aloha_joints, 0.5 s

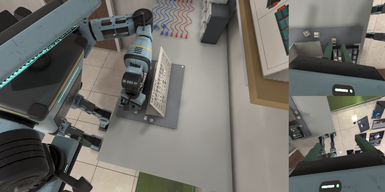R joints 19 136 36 120 141 -85 46, 344 -262 334, 0 0 -100, 0 -100 0, 110. L joints 121 28 -100 119 91 -75 -14, 391 57 61, -2 -11 -99, -97 25 -1, 26. Torso joints 413. Base. Camera 530 -233 770, -12 46 -88, 97 24 -1
[2.108, 0.495, -1.749, 2.083, 1.584, -1.305, -0.250, 0.24, 0.336, 2.378, 0.636, 2.087, 2.466, -1.489, 0.800, 1.00, 0.413, 0.000, 0.000, 0.000]

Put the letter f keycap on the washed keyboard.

[2.080, 0.488, -1.749, 2.069, 1.547, -1.271, -0.120, 0.24, 0.338, 2.378, 0.636, 2.086, 2.467, -1.491, 0.799, 1.00, 0.413, 0.000, 0.000, 0.000]
